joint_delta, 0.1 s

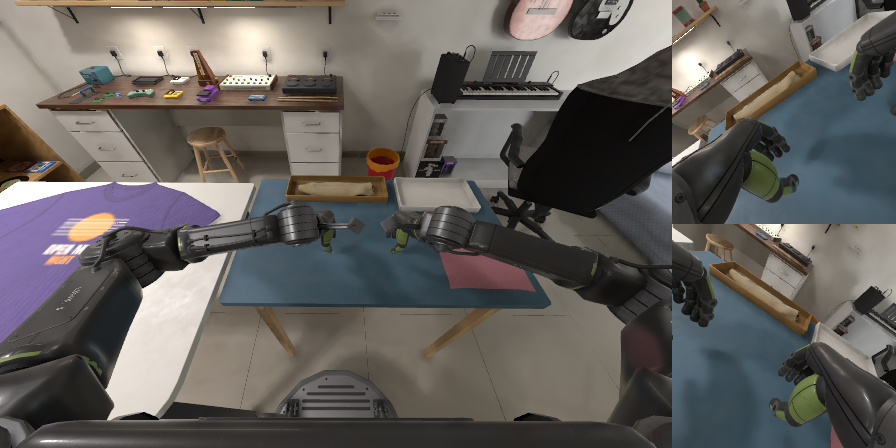R joints 59 53 -73 122 -143 70 -108, 466 -154 841, 2 14 -99, 100 3 3, 34, tips 15 22 124, 21 72 126, 4 71 125, -13 72 122, -27 74 109. L joints 65 29 -80 114 33 -81 80, 468 18 841, 1 -14 -99, -100 9 -3, 34, tips 15 -22 124, 21 -72 126, 4 -72 125, -12 -72 122, -28 -74 109. Torso joints 366. Base. Head 0 49. Camera 100 1 1332, 66 0 -75, 0 -100 0

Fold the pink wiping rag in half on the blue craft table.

R499503500499501497499500t500499500i500500500m500500501l500500500 L501497499498500499500499t500501500i499499500l501500500 B500485500
